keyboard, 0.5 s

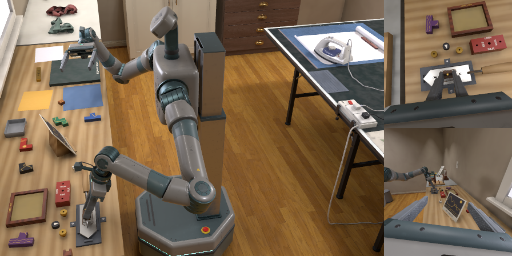R -548 934 1790, -5 23 -97, -99 11 8, 128. L -381 1157 1077, -38 92 -9, -21 0 98, 27. Base. Camera 2016, 0 58 81, 100 -1 0

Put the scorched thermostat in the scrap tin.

L> a61 r14 w11 e2 x5
